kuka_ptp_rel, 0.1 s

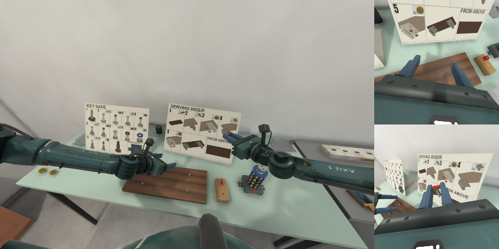R joints 81 55 -108 117 -26 -29 -71, 533 -102 1042, 78 58 -23, 60 -80 -2, 19. L joints 84 57 -124 122 2 -37 -91, 461 163 914, 67 -37 -64, -48 -88 1, 78. Torso joints 461. Base. Camera 115 13 1402, 79 12 -60, 15 -99 0

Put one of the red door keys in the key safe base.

R: PTP_REL {A1 2.83, A2 0.90, A3 -1.99, A4 1.71, A5 7.70, A6 -4.89, A7 -2.73}
R: GRIP(0.5)
